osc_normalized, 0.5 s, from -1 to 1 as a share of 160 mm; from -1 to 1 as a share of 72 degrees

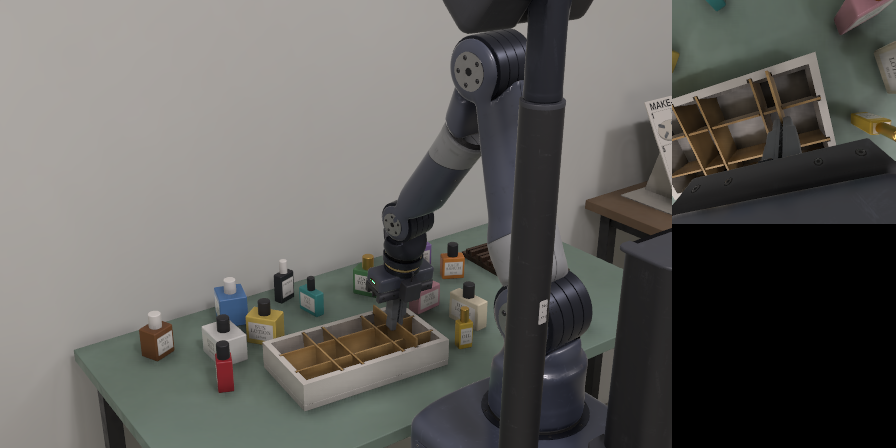R 395 24 69, 19 -2 -98, -7 -100 1, 2. Base. Camera -799 908 899, 77 -49 -39, -55 -84 -2

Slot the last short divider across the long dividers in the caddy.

[-0.002, -0.004, -0.079, 0.000, 0.000, 0.000, 1.00, 0.000, 0.000, 0.000]
